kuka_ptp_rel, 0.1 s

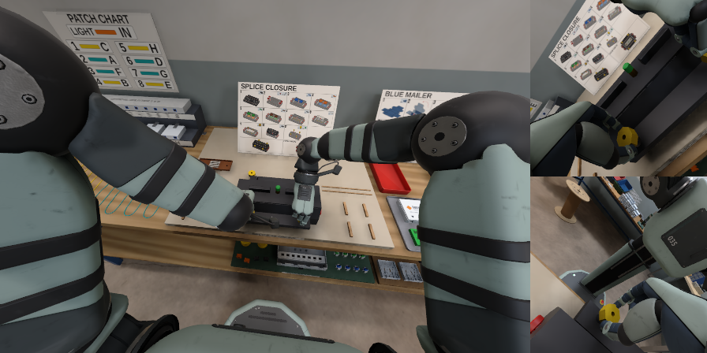R joints 134 -3 20 93 -13 -76 -143, 399 -76 105, 0 0 -100, -100 10 0, 13, tips 14 22 104, 12 57 105, 5 38 53, -9 36 47. L joints 152 -2 42 139 41 13 37, 400 84 104, 1 0 -100, -100 -7 -1, 13, tips 13 -22 104, 13 -57 106, 6 -37 53, -8 -36 47. Torso joints 674. Base. Head 6 49. Camera 132 8 584, 65 7 -75, 10 -99 0

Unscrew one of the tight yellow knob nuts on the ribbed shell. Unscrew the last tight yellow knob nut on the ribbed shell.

R: PTP_REL {A1 0.08, A2 0.01, A3 0.05, A4 0.08, A5 0.10, A6 0.15, A7 0.22}
R: GRIP(13.8)
R: SET_thumb({thumb_x 0.0, thumb_y -2.0, thumb_z 0.5})
R: SET_index({index_x -0.5, index_y 2.6, index_z 0.5})
L: PTP_REL {A1 -0.04, A2 0.16, A3 -0.06, A4 -0.03, A5 -0.11, A6 0.10, A7 -0.42}
L: GRIP(13.5)
L: SET_thumb({thumb_x -0.5, thumb_y 2.6, thumb_z 0.5})
L: SET_index({index_x -0.1, index_y -2.5, index_z 0.5})
